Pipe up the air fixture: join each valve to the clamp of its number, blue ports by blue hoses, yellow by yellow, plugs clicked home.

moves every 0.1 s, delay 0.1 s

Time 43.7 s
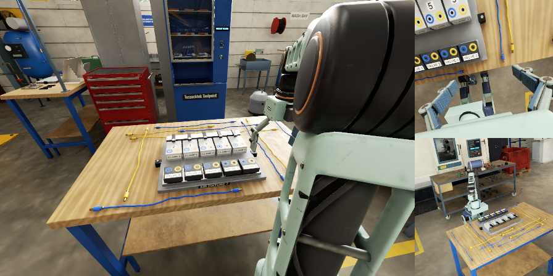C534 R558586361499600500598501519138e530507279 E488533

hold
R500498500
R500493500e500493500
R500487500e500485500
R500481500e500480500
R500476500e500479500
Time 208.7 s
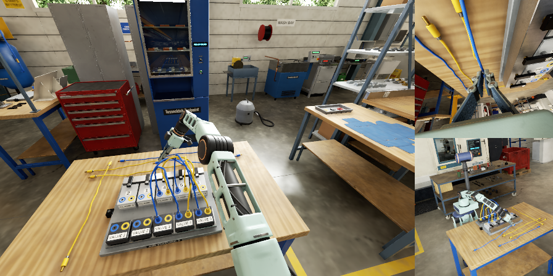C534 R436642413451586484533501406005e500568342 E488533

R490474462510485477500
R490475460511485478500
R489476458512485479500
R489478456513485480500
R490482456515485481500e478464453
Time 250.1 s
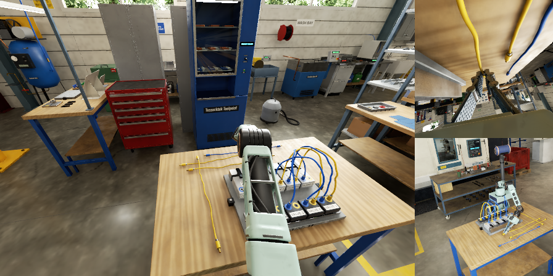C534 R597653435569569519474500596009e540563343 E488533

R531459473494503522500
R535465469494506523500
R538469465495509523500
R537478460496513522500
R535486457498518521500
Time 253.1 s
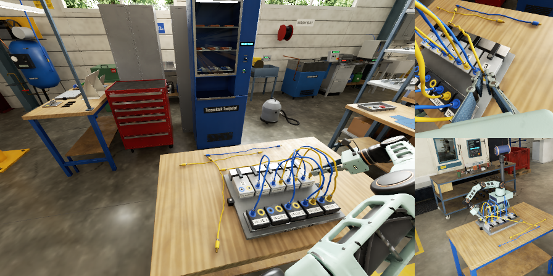C534 R631638384447577536557501582009e604571300 E488533

R500505500
R500507500
R499507501
R499506501
R499502501
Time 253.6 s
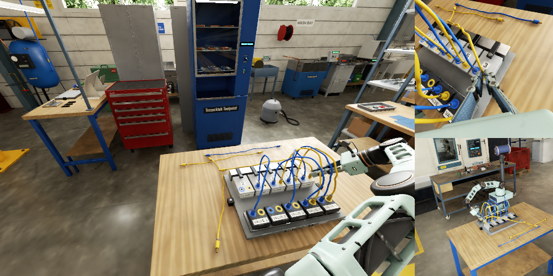C534 R631640384447577536557501582009e605572300 E488533

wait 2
R500505501
R500508501
R500509501
R500510501
R500512501
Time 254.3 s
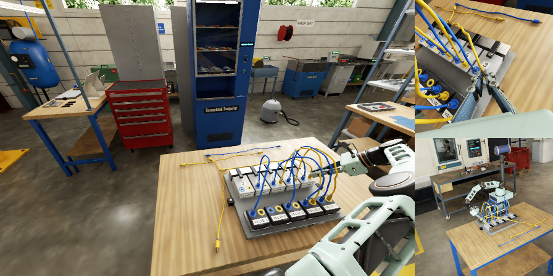C534 R631641384447576536557501582009e605573300 E488533

R500512501
R500511501
hold
hold
R500507501
R500503501
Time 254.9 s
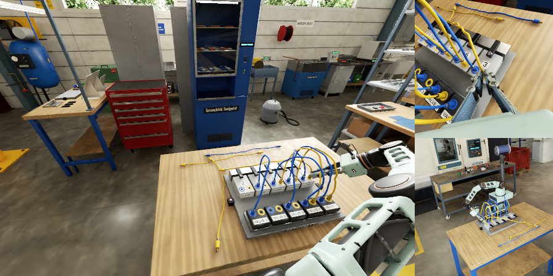C534 R631641384446576537557501582009e606574300 E488533

R500501501
R499499501
R499498501
hold
hold
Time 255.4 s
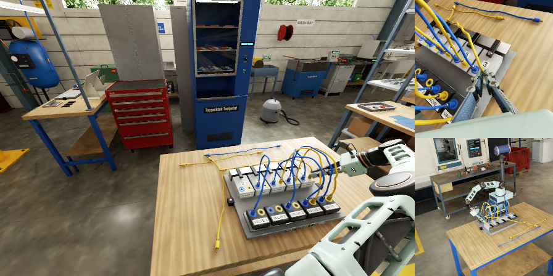C534 R631641384447577536557501582009e605572300 E488533

R500499501500500500512
R500500501
hold
hold
hold
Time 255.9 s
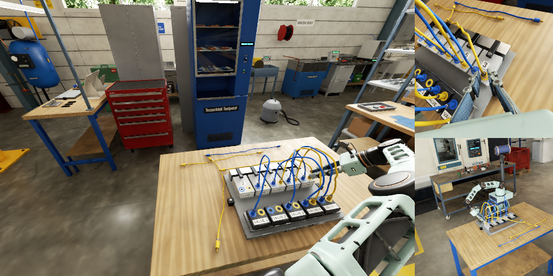C534 R631641384447577536557501582021e605573300 E488533

hold
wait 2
R505494496
R512487492
R521476485
R527466480500501500500
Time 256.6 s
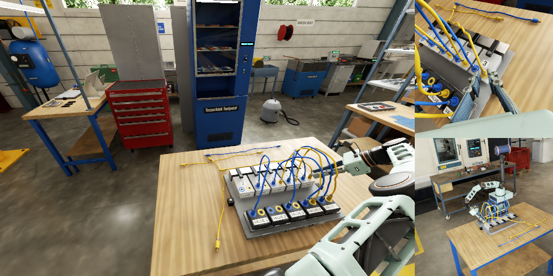C534 R635637381447577536557501582021e605574300 E488533

R527458475500503498500
R522455473498505496500
R514453471496507494500
R507455472494510493523e490441465
R498453472492514491500e479430462
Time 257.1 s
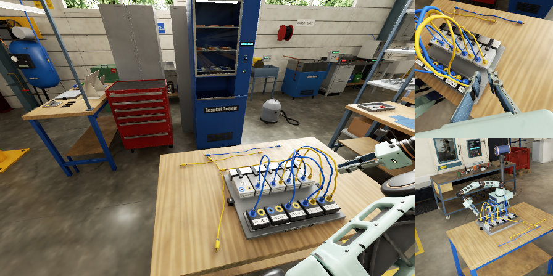C534 R646617369454581537563500577021e605564294 E488533

R489452473490517490500
R478453477487520489500
R470457482485522490500
R462464490485523492500
R458470497485524493500
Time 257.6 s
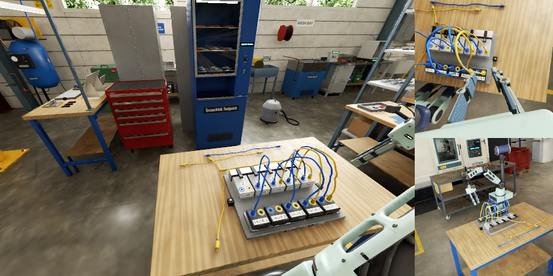C534 R635590355485595527588500547044e577522278 E488533

R453478506485524495500
R448485515485524497500
R447493521486523499500
R447499525488523500500
R449505527489523501500
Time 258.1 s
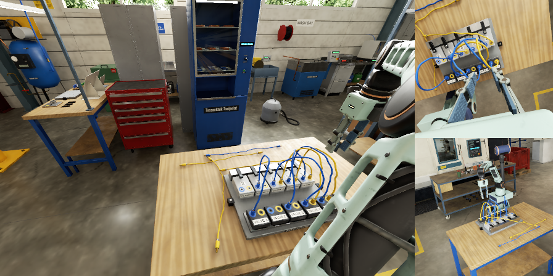C534 R611581360500600506600500508044e561515285 E488533

R450509529490523501500
R451513531491522502500
R451516532492522503500e500518535
R454519532493522503500e500521535
R455521531493523504500
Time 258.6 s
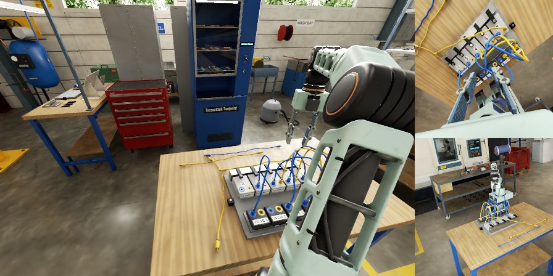C534 R584587376496599488594500467044e557522302 E488533

R456524531494524505500
R457528531494525505500
R459531529494526506500
R460534529495527507500
R462537527496528508500
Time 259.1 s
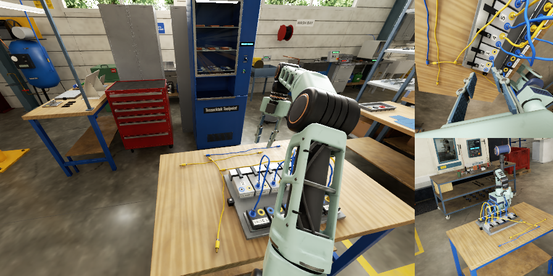C534 R558602394478595480566499425044e555539324 E488533

R464540525496529509500
R467543522497528509500
R469545521498528509500
R472547518499527509500
R476550515500525508500
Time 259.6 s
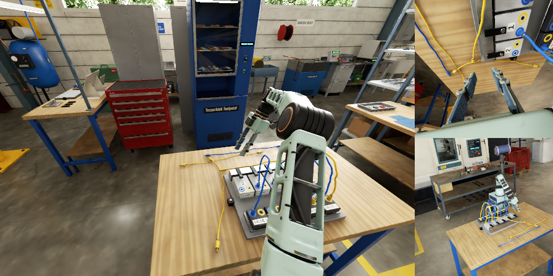C534 R539625407455589490519499402044e556546330 E488533

R482550512501520507500
R487546508502514505500e511509501
R493536504502509503500
R499522502
R500511500501501500500
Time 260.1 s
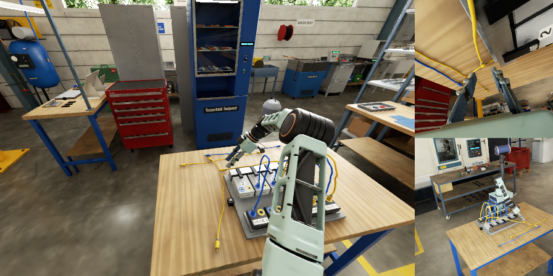C534 R531649412445584504491499400044e560551332 E488533

R500504500
R501500500
R501500500
hold
hold
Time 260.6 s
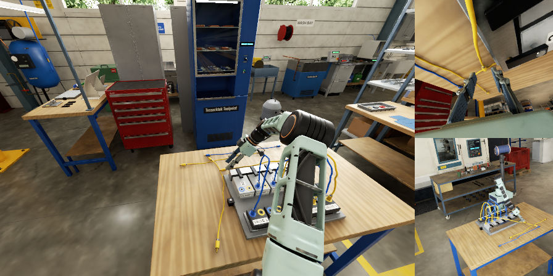C534 R531651412445584505491500400044e560552332 E488533

hold
R499505499500501500481
R499511499
R499514499
R499513499500500499500
R499510499
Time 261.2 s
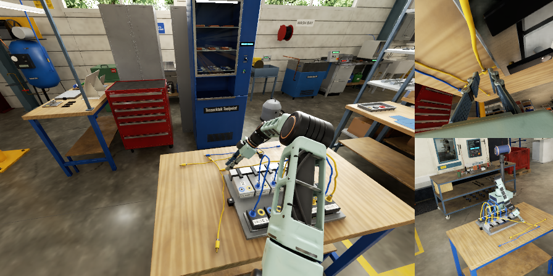C534 R530654412445584505490500400025e560553332 E488533

R500507500
R501504500
hold
hold
R500500500500500500486
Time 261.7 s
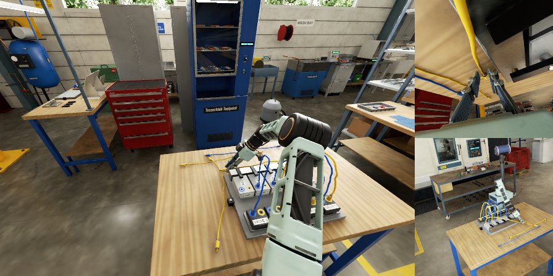C534 R530658412446584505490500400025e560554333 E488533

R499500500
hold
hold
R498501500
R496502500
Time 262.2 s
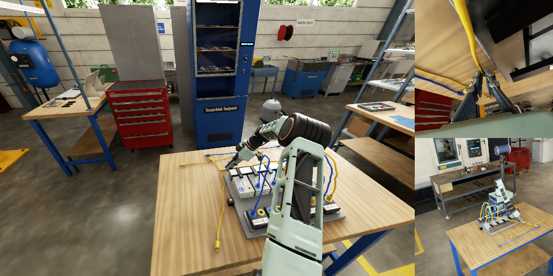C534 R530658412446584505490500400011e560554333 E488533

R495502500500500500489
hold
hold
hold
hold
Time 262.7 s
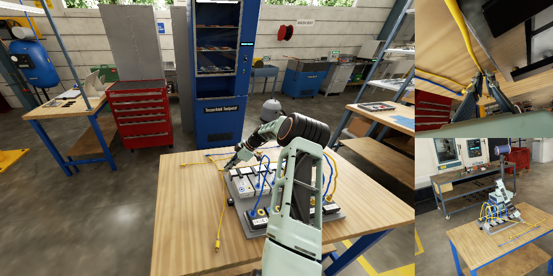C534 R529658412446584505490500400009e560554333 E488533

hold
R500491500
R501480500
R506465496500497499500
R512454492499493498500
R519447488499489496500
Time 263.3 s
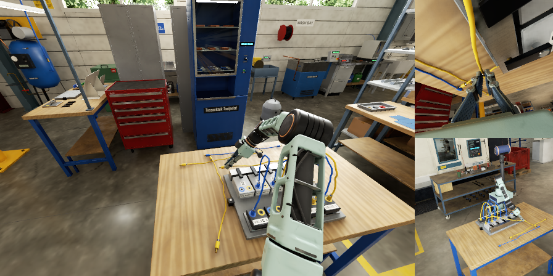C534 R530650411447584505492501400009e559550331 E488533

R523448485500486495500
R525450482500484495500
R527451479500483495500
R528452477500481495500e503489489
R529453476500480494500
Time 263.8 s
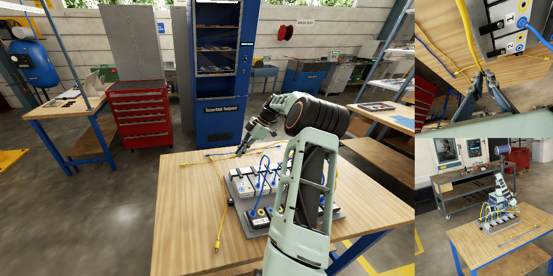C534 R543620401456589492521501402009e558538322 E488533

R531455474501479494500
R530457472502478495500
R531459469502477495500
R531462467502476495500
R532465463503473495500
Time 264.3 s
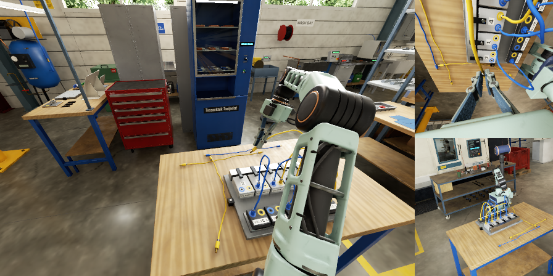C534 R558598387470594482554501416009e557531316 E488533

R532470459503471496500
R530476456503471496500
R529483456504471497500
R527490455504470497500
R525497455505470497500
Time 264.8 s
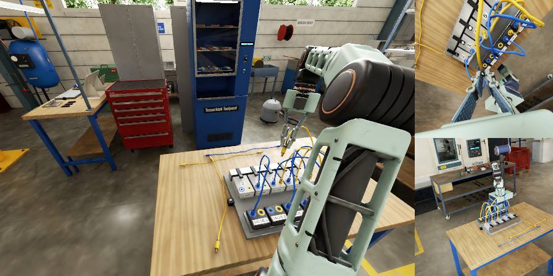C534 R576583363489597479591501460009e553516293 E488533

R523505456507470498500
R521511457508471499500
R520518462511473500500
R519526467514474501500
R517533476518478503500
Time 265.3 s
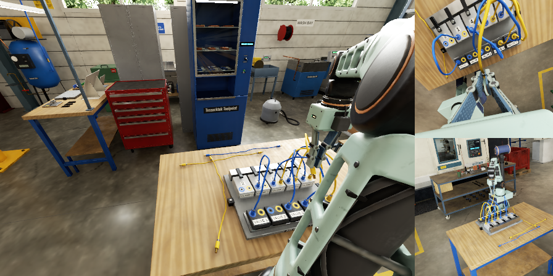C534 R588589340500600494599501512009e538507271 E488533

R515538485522481506500
R514542496525485508500
R513545504526489509500
R510549511526493510500
R507551516525495511500e557513504
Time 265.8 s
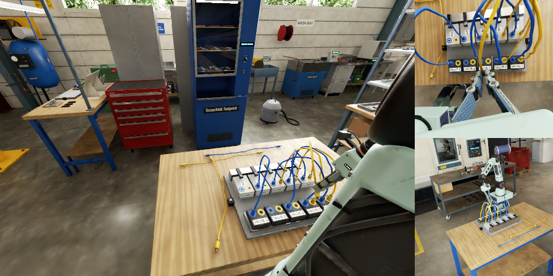C534 R595612336483592536592501540009e545507268 E488533

R504549519522497509500
R502542519517499507500
R498531514510499504500
R497519508
R497509504501500500500
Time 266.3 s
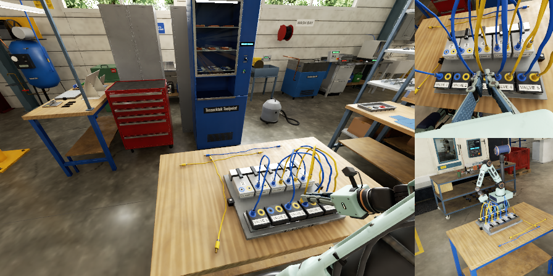C534 R596634344470574561590500543009e570517269 E488533

R499503502
hold
hold
R499500500
hold
hold
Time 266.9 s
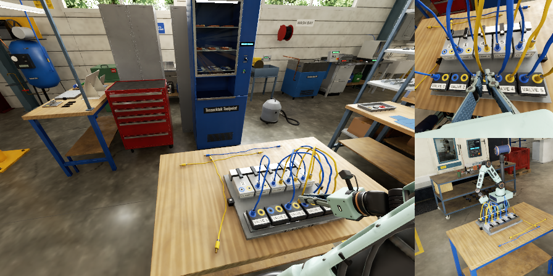C534 R596635345471573561590500543008e571517269 E488533

hold
R498504502
R496507502
R497507502
R499505501
R500504500
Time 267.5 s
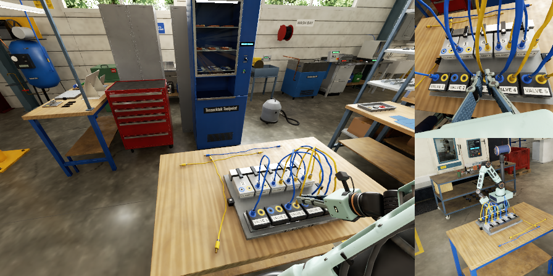C534 R595638346471573561590500543008e573518270 E488533

R500504500
R500504500
R500504500
R500504500
R500504500
